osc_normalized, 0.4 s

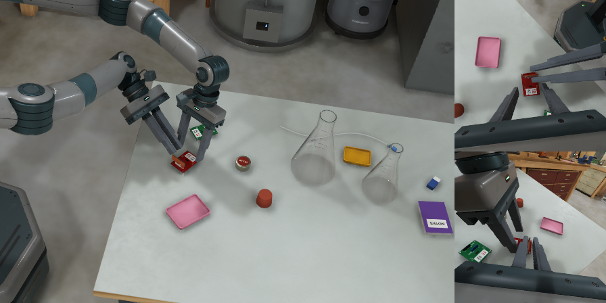R 719 184 71, 74 -33 -59, -38 -92 3, 14. L 756 211 47, -10 -24 -97, -92 38 0, 63. Camera 1098 -900 1369, -14 65 -75, 95 30 9

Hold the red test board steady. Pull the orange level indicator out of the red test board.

[0.010, 0.002, -0.006, 0.014, -0.019, -0.010, 0.78, -0.003, -0.004, -0.008, 0.003, 0.007, -0.013, 0.02]
